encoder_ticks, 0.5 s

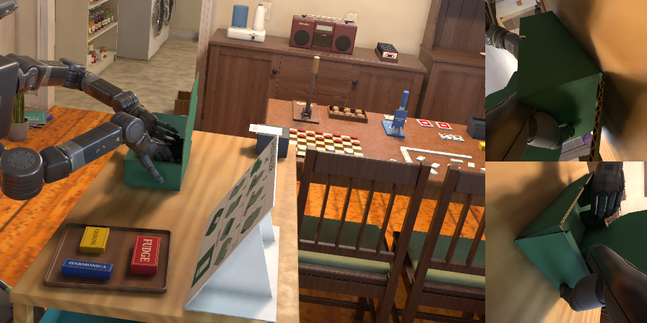R joints 84 8 -71 78 72 -59 -47, 579 125 37, 50 7 -86, -20 98 -4, 7, tips 14 45 121, 21 67 124, 4 67 124, -13 67 121, -27 71 110. L joints -8 78 6 120 58 -12 -58, 529 359 56, 90 22 -37, -25 97 -4, 0, tips 13 -38 124, 21 -51 125, 3 -51 123, -13 -47 122, -28 -50 110. Torso joints 183. Base. Camera 1125 -1403 779, -19 91 -38, 96 25 12
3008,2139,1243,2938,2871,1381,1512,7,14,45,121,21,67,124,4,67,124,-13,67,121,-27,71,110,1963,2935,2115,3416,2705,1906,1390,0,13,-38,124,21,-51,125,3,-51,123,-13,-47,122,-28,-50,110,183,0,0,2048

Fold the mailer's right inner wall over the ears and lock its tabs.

2951,2181,1293,2964,2920,1448,1467,0,18,65,111,21,57,122,5,58,121,-12,62,120,-27,69,110,1956,2914,2109,3409,2686,1922,1375,0,18,-62,115,20,-39,120,4,-45,120,-13,-47,122,-27,-50,110,182,0,0,2048
